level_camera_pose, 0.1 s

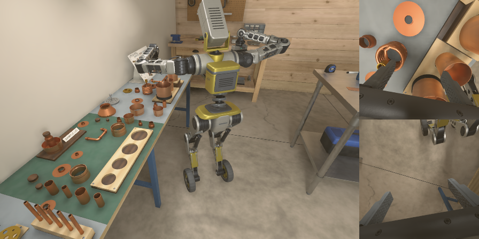R 451 442 1445, 0 100 0, -96 0 -28, 110. L -216 550 1507, 0 100 0, 100 0 2, 90. Base. Camera 720, -1 57 82, 100 2 0
R613611611500600500404500472110 L446638627500600500600500502090 B500500500

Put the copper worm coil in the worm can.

R613611612 B499500500
